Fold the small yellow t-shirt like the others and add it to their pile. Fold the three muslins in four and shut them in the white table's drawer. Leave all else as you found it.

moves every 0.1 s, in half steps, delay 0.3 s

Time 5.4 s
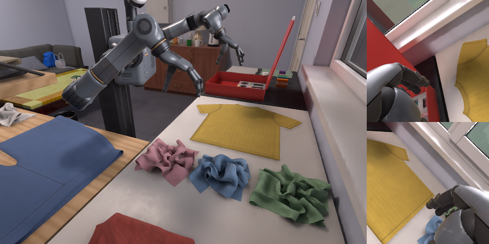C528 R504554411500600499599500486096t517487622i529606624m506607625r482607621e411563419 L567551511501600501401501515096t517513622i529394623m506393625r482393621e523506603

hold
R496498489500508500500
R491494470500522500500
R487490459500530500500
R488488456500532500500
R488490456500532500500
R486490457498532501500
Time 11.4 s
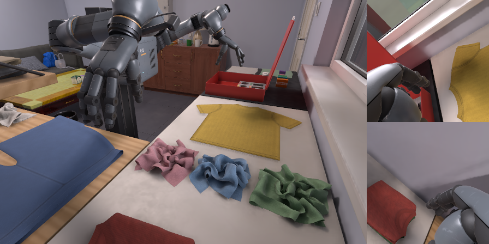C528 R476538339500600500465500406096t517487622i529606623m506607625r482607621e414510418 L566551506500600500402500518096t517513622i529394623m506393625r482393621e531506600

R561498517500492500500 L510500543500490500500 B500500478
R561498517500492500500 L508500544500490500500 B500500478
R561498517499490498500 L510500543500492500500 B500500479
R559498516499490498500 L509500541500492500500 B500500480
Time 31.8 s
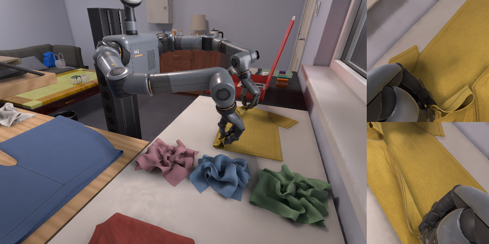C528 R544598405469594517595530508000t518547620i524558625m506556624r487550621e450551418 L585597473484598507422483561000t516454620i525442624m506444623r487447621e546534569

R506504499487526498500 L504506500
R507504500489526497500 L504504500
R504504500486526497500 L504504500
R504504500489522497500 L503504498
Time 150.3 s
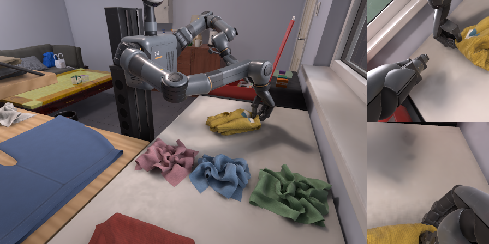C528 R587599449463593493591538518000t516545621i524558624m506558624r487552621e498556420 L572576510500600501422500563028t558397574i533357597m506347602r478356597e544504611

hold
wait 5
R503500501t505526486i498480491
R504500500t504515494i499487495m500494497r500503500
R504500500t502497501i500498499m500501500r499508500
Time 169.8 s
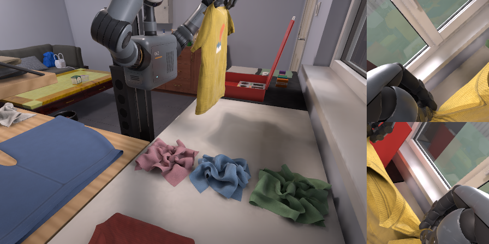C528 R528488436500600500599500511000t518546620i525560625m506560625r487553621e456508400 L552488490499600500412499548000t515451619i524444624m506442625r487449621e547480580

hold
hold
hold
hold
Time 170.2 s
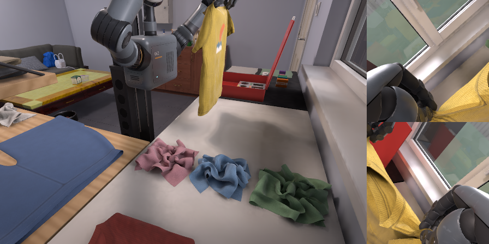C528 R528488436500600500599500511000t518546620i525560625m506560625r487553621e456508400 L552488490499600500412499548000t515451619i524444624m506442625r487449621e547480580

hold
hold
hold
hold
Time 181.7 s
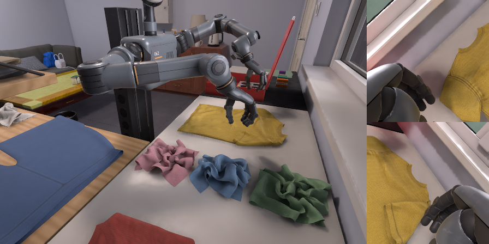C528 R553579407500600500599500510029t517524623i526570624m506569624r485569621e440539395 L597579490500600500415500553028t517475624i526431625m506431625r485430621e563509588

R481512581 L508512493500492500500
R481512581503502501500i500501500 L509512492500492500500e505496481
R482512583503504501500i500499500 L508514490500494500500
R483512580i500499500 L507512491500494500500
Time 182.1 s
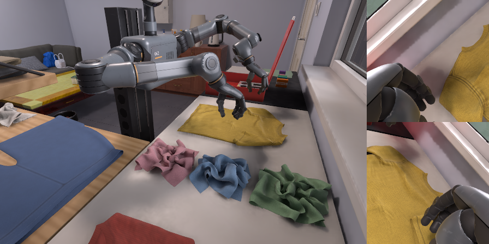C528 R549582425500600500600500508029t517524623i526570624m506569624r485569621e439540395 L599582488499600500412500548028t517475624i526431625m506431625r485430621e565510585

R483512580500502500500 L507512491500492500500
R484512582e540580513 L509510492499492498500t500501500i500499500m500499500
R488508570e545662540 L506510494
R492504549500500500500e545700578 L504508495500496500500
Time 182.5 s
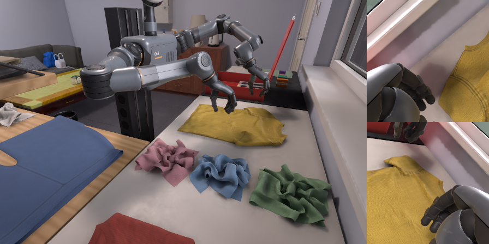C528 R546585443500600500600500506029t517524623i526569624m506569624r485569621e444546395 L601585486499600500410499543028t517475624i526431625m506431625r485430621e566510581

R492504537500502500500e540680605 L504506495
R489506539e536646618 L504506495500496500500
R487508557498502501500e538622633 L504508495500494500500
R485510572498502501500e535596635 L506510494500494500500
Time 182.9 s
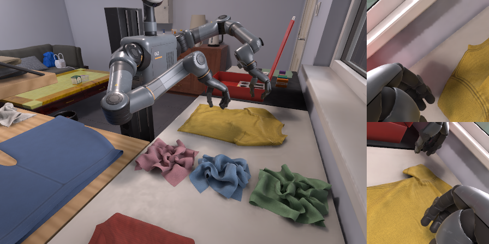C528 R543587456500600501600500505029t517524623i526569624m506569624r485569621e453583410 L602587485500600500408500539030t516476624i526430625m506430625r485430621e567510579

R499504491498500501500 L499500498500502500500
L496494500500504500500
L497496499
R500498496
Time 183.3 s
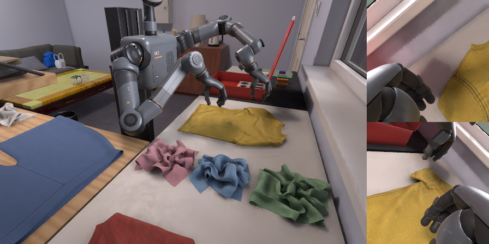C528 R542588461500600500600500504029t517524623i526569624m506569624r485569621e456593420 L603589484499600500407499536030t516476624i526430625m506430625r485430621e567511577

hold
hold
R501490497e498490501 L500490500e500488500
R499474498e498472501 L500472500e500472500
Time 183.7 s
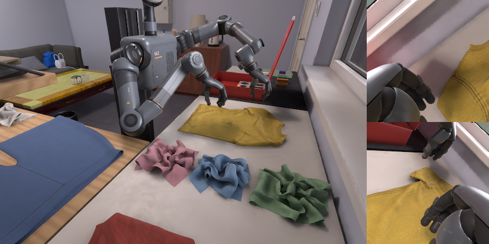C528 R542587461500600500600500504029t517524623i526569624m506569624r485569621e456593420 L603588484499600500407500538030t516476624i526430625m506430625r485430621e567511578

R500460500e500460500 L500458500e500460500
R498454501e502456499 L498454501e500458500
R500456500e502458499 L500456500e500458500
R500468500e496462500 L500468500e501462497
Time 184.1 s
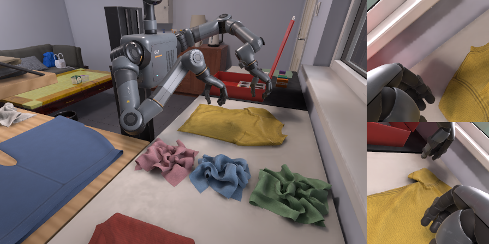C528 R542583460500600500600500504029t517524623i526569624m506569624r485569621e456588420 L603584484499600500407500538030t516476624i526430625m506430625r485430621e567505578

R500484500e496478500 L500484500
hold
hold
hold
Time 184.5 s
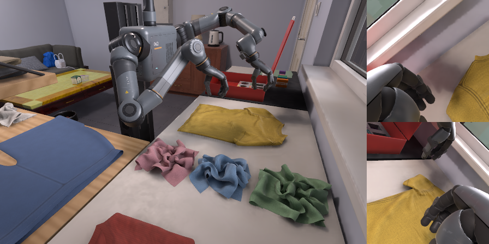C528 R542575460500600500600500504029t517524623i526569624m506569624r485569621e456580420 L603575484499600500407500538030t516476624i526430625m506430625r485430621e567498578

hold
hold
R502500499 L502500499 B499500500
R507500496 L507500496 B497500500
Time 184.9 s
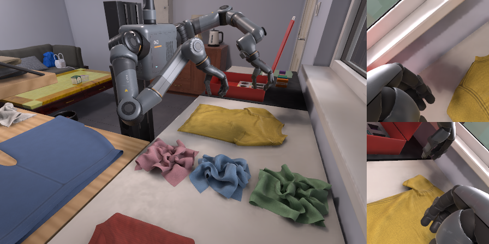C528 R542575460500600500600500504029t517524623i526569624m506569624r485569621e456580420 L603575484499600500407500538030t516476624i526430625m506430625r485430621e567498578

R510500494 L510500494 B495500500
R512500493 L512498493 B492500500
R516498492 L515498491 B490500500
R520498490 L519500489 B488500500
R522500487 L522500487 B487500500
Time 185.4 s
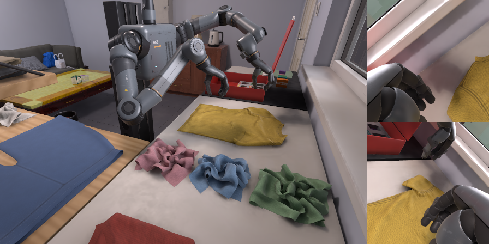C528 R542575460500600500600500504029t517524623i526569624m506569624r485569621e455580420 L603575484499600500407499538030t516476624i526430625m506430625r485430621e566498577

R524500486 L525500487 B486500500
R527500486 L525498487 B485500500
R527500486 L525500487 B485500500
R524500486 L524500486 B485500500
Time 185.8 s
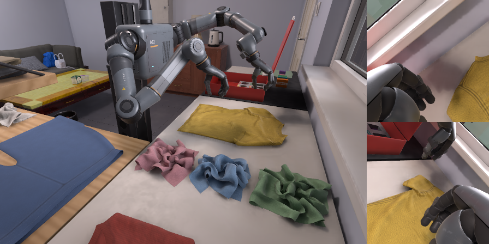C528 R542575460500600500600500504029t517524623i526569624m506569624r485569621e453579423 L603575484499600500407499538030t516476624i526430625m506430625r485430621e562500577

R524500486 L524500486 B486500500
R523500488 L524500486 B486500500
R520500490 L521500488 B488500500
R517500490 L518500491 B490500500
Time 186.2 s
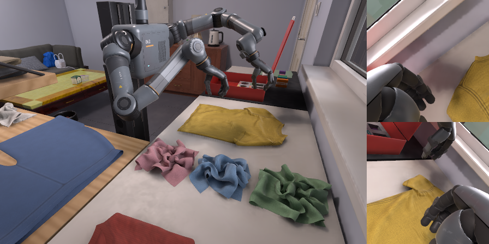C528 R542575460500600500600500504029t517524623i526569624m506569624r485569621e450577426 L603575484499600500407499538030t516476624i526430625m506430625r485430621e557502576

R515500491 L515500493 B492500500
R510500494 L510500494 B494500500
R505500497 L507500496 B496500500
R503500498
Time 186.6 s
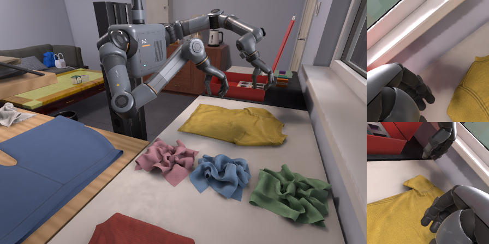C528 R542575460500600500600500504029t517524623i526569624m506569624r485569621e449576428 L603575484499600500407499538030t516476624i526430625m506430625r485430621e554503576

hold
hold
hold
hold
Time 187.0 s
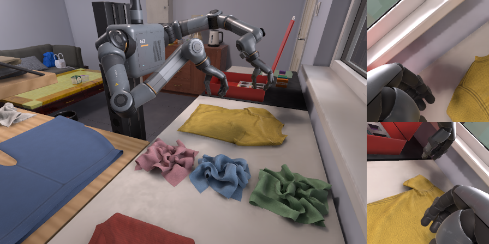C528 R542575460500600500600500504029t517524623i526569624m506569624r485569621e448576428 L603575485499600500407500538030t516476624i526430625m506430625r485430621e553503576

Re499494494
Re492470467
R500500500e488442444
Re486428441
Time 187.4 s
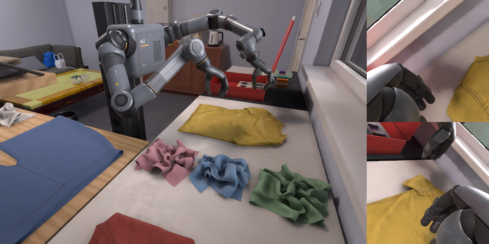C528 R542575460500600500600500504029t517524623i526569624m506569624r485569621e448576428 L603575484499600500407500538030t516476624i526430625m506430625r485430621e553503576

Re486422445
R498502501e487420452
Re489420458
Re491420466
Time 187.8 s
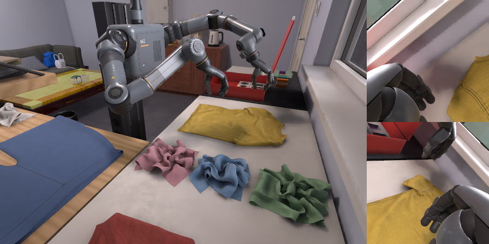C528 R542575460500600500600500504029t517524623i526569624m506569624r485569621e445561416 L603575484500600500407500538030t516476624i526430625m506430625r485430621e553503576

R499500498e496420474
Re497438483
hold
hold
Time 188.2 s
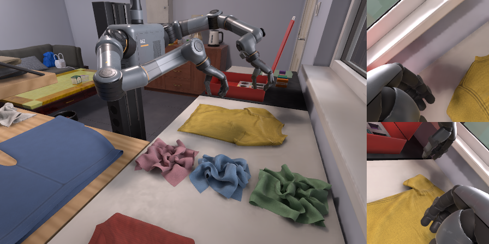C528 R542575460501600500600499504029t517524623i526569624m506569624r485569621e444543408 L603575484499600500407500538030t516476624i526430625m506430625r485430621e553503576

hold
hold
L499500503 B500500499
R501498502501498502500 L500500504 B500500497
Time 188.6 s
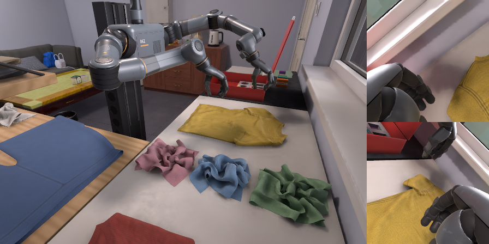C528 R542575460501600500600499504029t517524623i526569624m506569624r485569621e443540407 L603575484500600500407500538030t516476624i526430625m506430625r485430621e553503576

R502498503 L501500506500498500500 B500500495
R503500505 L502500508 B500500492
R504500507499498498500 L503498510500498500500 B500500489
R506500510 L504500514500498500500 B500500486
R508500514500496500500 L505500520500496500500 B500500485
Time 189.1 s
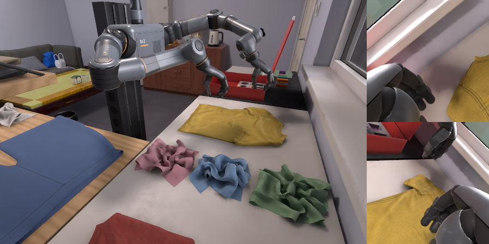C528 R542575460500600501600500504029t517524623i526569624m506569624r485569621e443540407 L602576484499600500407500538030t516476624i526430625m506430625r485430621e553503575

R512500516 L509500527500496500500 B500500483
R514500520500494500500 L511498533500494500500 B500500482
R517500525500492500500 L511500538500494500500 B500500481
R518500526500494500500 L512500539500494500500 B500500480
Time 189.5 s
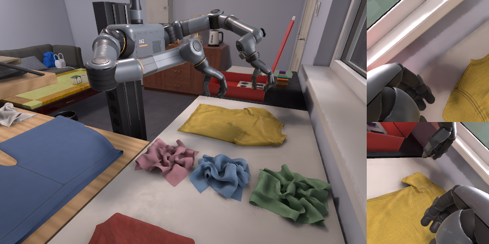C528 R540575458500600500600500502029t517524623i526569624m506569624r485569621e440541408 L601575481499600500408500540030t516476624i526430625m506430625r485430621e555503573

R519500528500494500500 L513500541500492500500 B500500478
R519500528500492500500 L514500543500492500500 B500500477
R521500527500492500500 L514498547500492500500 B500500477
R521500532500492500500 L516500549502492499500 B500500477
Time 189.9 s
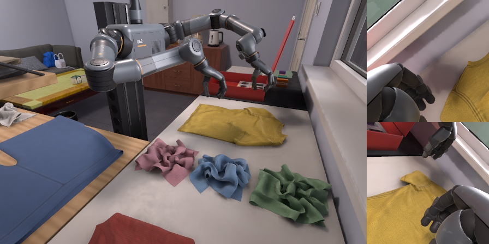C528 R539575457500600500600500500029t517524623i526569624m506569624r485569621e438542409 L601575479500600499409500541030t516476624i526430625m506430625r485430621e557502572

R522498533500490500500 L517500551503492501500 B500500477
R524498532499490498500 L517500551501490502500 B500500477
R523500530499492498500 L517500551500490500500 B500500478
R521500532502492499500 L516500549500492500500 B500500479
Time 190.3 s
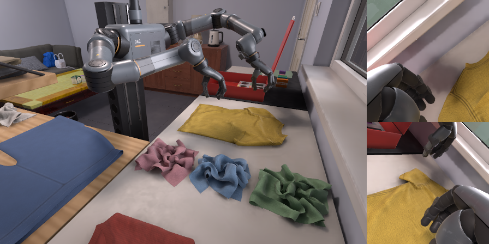C528 R539575456500600500600500500029t517524623i526569624m506569624r485569621e437543411 L600575478500600500409500542030t516476624i526430625m506430625r485430621e558502571

R521500532502492499500e528498509 L516498549500492500500 B500500480
R522500529500492500500e527494507 L514500547500492500500 B500500481
R520498530500492500500 L515500545500492500500 B500500483
R518500526500492500500 L513500541500492500500 B500500485
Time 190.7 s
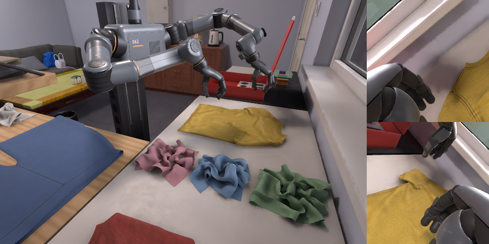C528 R539575456500600501600500500029t517524623i526569624m506569624r485569621e435543413 L601575478500600500409500541030t516476624i526430625m506430625r485430621e559501572

R517500525500494500500 L514500538500494500500 B500500486
R515500521500494500500 L511500533500494500500 B500500488
R513500518499494498500 L509498530 B500500491
R512500516 L508498525501496502500 B500500494
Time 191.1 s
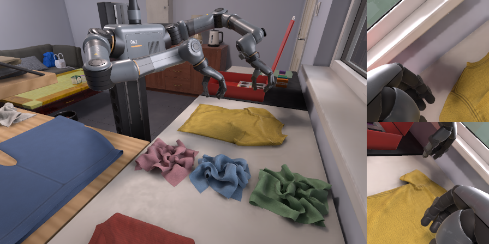C528 R539575457500600500600500501029t517524623i526569624m506569624r485569621e435543415 L601575479500600499409500540030t516476624i526430625m506430625r485430621e559501573

R511498514500496500500 L506500522501496502500 B500500496
R509498511 L506500517500496500500
R505500509 L504500511
R503500505500498500500 L502500508500498500500
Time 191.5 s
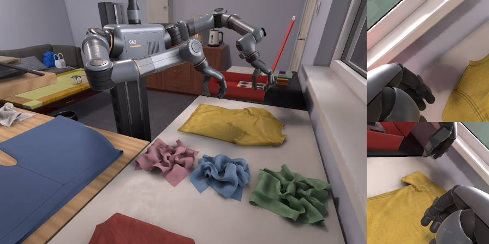C528 R540575458500600500600500502029t517524623i526569624m506569624r485569621e436543417 L602575481499600500408499540030t516476624i526430625m506430625r485430621e559501575

R502500503 L501500506
hold
hold
hold
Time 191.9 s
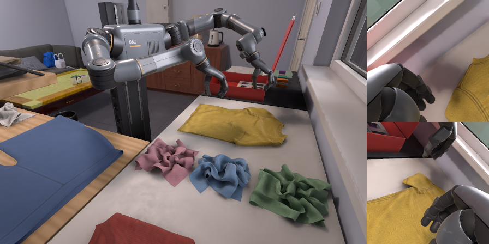C528 R541575459500600500600500504029t517524623i526569624m506569624r485569621e438543417 L602575483499600499408499538030t516476624i526430625m506430625r485430621e559501576

R494512525500496500500 L501512497500498500500
R488524549500492500500 L504526495500494500500
R486530558500492500500 L506534494500494500500
R486530555500492500500 L506532494502494499500
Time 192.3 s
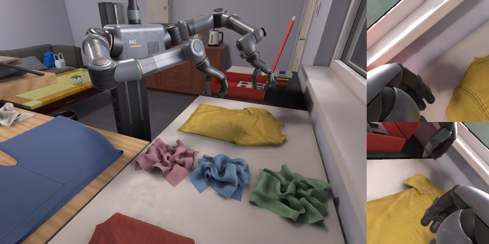C528 R541576462500600500600500505029t517524623i526569624m506569624r485569621e438544418 L602576483499600499407499538030t516476624i526430625m506430625r485430621e559502576

R485530556500492500500 L504530495502494499500
R485530556500492500500 L504530495499494498500t500501500r500499500
R486530558500492500500 L503532493499494498500
R487528557500492500500 L505532492500494500500
